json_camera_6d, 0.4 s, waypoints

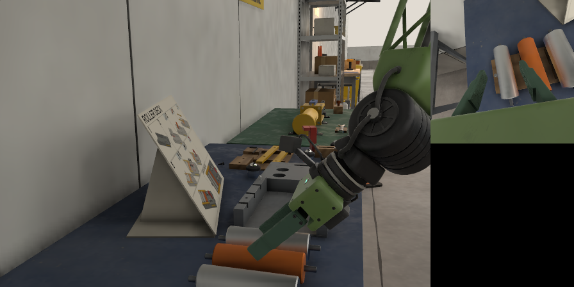R 68 143 641, -66 65 37, 31 -20 93, 66. Base. Camera 384, -3 -98 -21
{"arm": {"position": [0.068, 0.143, 0.641], "rotation": [-0.680, -0.730, 0.068, 0.311, -0.204, 0.928], "gripper": 0.066}, "base": [0.000, 0.000, 0.000]}

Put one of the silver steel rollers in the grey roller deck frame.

{"arm": {"position": [0.046, 0.182, 0.655], "rotation": [-0.682, -0.728, 0.063, 0.304, -0.205, 0.931], "gripper": 0.066}, "base": [0.000, 0.000, 0.000]}
